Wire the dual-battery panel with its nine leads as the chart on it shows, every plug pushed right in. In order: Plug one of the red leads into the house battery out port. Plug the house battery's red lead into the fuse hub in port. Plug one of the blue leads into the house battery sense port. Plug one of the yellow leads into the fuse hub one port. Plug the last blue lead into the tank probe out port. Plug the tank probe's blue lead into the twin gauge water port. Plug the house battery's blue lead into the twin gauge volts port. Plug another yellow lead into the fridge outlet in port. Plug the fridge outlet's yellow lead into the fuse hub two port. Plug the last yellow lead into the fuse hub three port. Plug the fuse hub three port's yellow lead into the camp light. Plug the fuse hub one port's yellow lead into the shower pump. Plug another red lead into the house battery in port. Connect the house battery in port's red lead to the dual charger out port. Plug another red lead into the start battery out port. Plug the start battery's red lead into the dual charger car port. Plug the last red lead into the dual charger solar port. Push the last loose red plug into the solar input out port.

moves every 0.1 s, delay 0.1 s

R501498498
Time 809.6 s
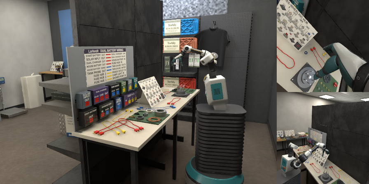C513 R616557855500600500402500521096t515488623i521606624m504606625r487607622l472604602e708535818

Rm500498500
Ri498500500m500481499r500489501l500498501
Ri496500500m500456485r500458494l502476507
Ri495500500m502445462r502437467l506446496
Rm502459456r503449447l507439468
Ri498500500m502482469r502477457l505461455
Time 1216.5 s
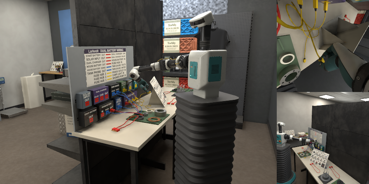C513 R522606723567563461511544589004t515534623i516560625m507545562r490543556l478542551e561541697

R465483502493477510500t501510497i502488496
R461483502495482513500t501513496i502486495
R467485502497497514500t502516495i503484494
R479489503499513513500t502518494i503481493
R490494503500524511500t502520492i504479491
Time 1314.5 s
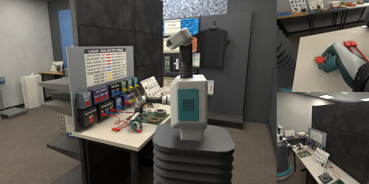C513 R501650595533578446415500448012t515527624i515565626m506543574r490540566l479539560e579599613

Rt502521493i504478492m500500497r500500497l501500497
R500499499t503530488i506469486
R500495498m500500497r500500497l501501497
R500490498t502527490i504472489m500500497r500500497l501500497
R500485499t501524492i504475491m500500497
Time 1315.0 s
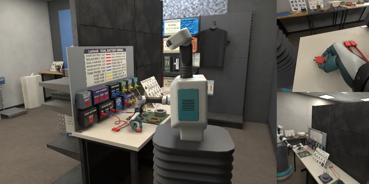C513 R501650595533578447415501448009t516529624i515564625m506544571r490540562l479540556e579598613

R500482499t501515496i503483495m500500497r500500497l500500498
R500481499t500513496i502485495m500500497r500501497l500500498
R501482499m500500497l500500498
R500488499t501514496m500500497r500501498l500501498
hold
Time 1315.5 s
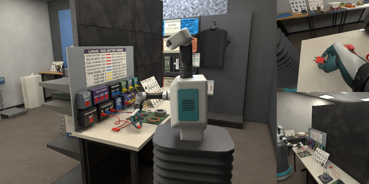C513 R501642595533578447415501448011t515528624i515563626m506544566r490541558l479539553e580590617

Ri502486496m500501498r500501498l500501499
hold
hold
Rm500501499r499501499l500501499
hold
R501494499
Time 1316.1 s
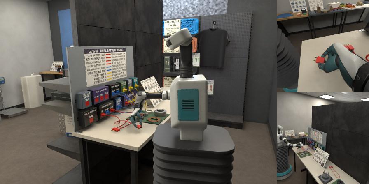C513 R501642595533578446415501448011t515528624i515564626m506545563r490542556l478541551e580589617

R501487499
R499477499499501500500
R497468499496502499500
R492459501492503497500
R486452504489505494500
